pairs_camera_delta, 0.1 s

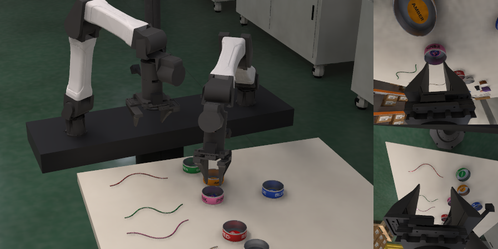R -108 -12 1760, 0 91 42, 94 -15 32, 75. L 74 154 1699, -8 99 8, 97 10 -23, 35. Camera 1720, 0 -90 -43

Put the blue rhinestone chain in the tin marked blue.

R: position x=+0 y=+0 z=+0 | L: position x=-1 y=+6 z=-1 rotation rx=-0.3 ry=+0.0 rz=+0.1
